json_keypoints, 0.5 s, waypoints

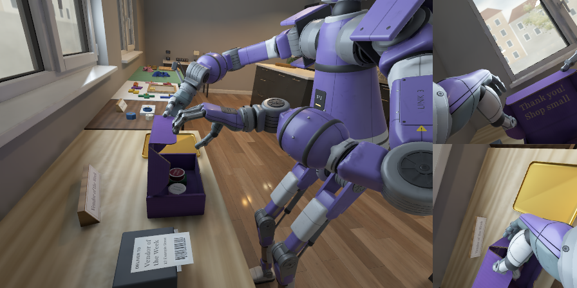R 545 -115 204, 44 80 -40, 28 -54 -79, 62, tips 16 7 125, 21 83 126, 4 84 125, -12 89 121. L 479 99 245, 67 -12 -73, -74 -3 -67, 64, tips 15 -8 125, 21 -87 125, 4 -86 125, -13 -87 121. Camera 535 592 461, -23 -87 -43, -97 21 10
{"right": {"points": [492.3, -211.8, 252.0, 533.8, -92.9, 236.9, 556.5, -137.6, 171.7], "thumb": [15.7, 6.5, 124.6], "index": [20.6, 83.3, 125.7], "middle": [3.9, 84.2, 125.5], "ring": [-12.1, 88.9, 121.2]}, "left": {"points": [398.0, 112.6, 332.4, 447.6, 97.3, 216.4, 509.5, 99.8, 272.7], "thumb": [15.0, -7.6, 124.5], "index": [20.9, -86.7, 125.1], "middle": [3.7, -85.9, 125.3], "ring": [-12.8, -86.7, 121.5]}}

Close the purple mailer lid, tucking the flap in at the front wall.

{"right": {"points": [492.3, -211.9, 249.8, 534.0, -93.1, 234.4, 556.4, -137.8, 169.3], "thumb": [14.8, 8.8, 124.6], "index": [20.6, 85.4, 125.7], "middle": [3.9, 84.5, 125.4], "ring": [-12.2, 87.5, 121.3]}, "left": {"points": [463.0, 177.1, 339.5, 465.7, 153.5, 214.6, 544.4, 155.5, 244.2], "thumb": [15.0, -6.9, 124.5], "index": [20.9, -86.9, 125.1], "middle": [3.7, -86.0, 125.2], "ring": [-12.8, -86.9, 121.5]}}
